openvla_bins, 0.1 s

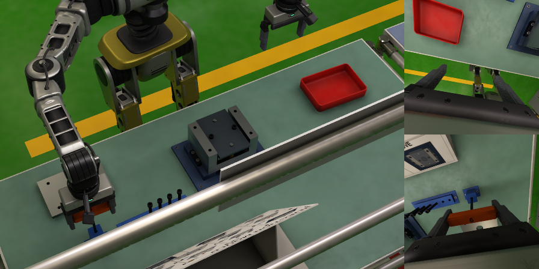R -259 192 1482, -1 60 80, -90 34 -27, 89. L 224 -269 1766, -2 61 80, -89 36 -29, 110. Base. Camera 2374, 2 -60 -80

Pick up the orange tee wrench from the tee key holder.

129 118 118 128 133 136 184 128 128 128 128 128 128 255 128 128 128
